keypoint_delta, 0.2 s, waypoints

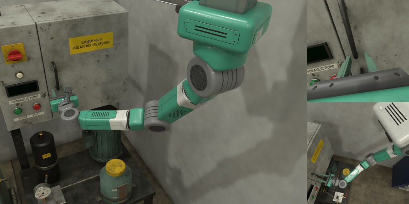R -386 751 1133, -45 -2 89, 89 -1 45, 40. Base. Camera 1922, 3 57 82, 100 -5 0

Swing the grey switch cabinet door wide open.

R494457495511489508514489502 B500500500
